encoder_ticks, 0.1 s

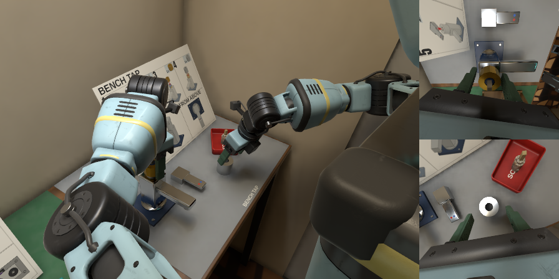R joints 66 52 -81 108 -130 71 62, 466 -258 76, 35 0 -94, -2 -100 -1, 72. L joints 74 -2 -65 57 57 -98 141, 520 -13 137, -1 0 -100, -100 1 1, 54. Torso joints 520. Base. Camera 79 288 654, 52 -59 -62, -70 -71 9
2804,2635,1127,3275,566,2855,2752,72,2887,2023,1313,2697,2691,934,3655,54,520,0,0,2048

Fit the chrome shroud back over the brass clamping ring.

2807,2637,1129,3279,565,2857,2753,72,2887,2021,1318,2702,2682,927,3833,54,519,0,0,2048
